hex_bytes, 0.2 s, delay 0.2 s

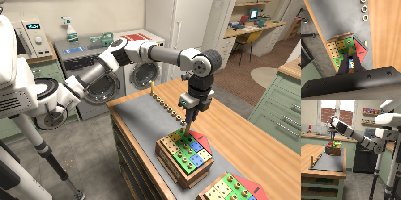R 164 406 393, 1 100 0, 84 -1 54, 14. Base. Camera 606, 2 63 78, 100 -4 0

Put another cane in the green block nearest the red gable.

7FA7EF942800800800EE7800800800
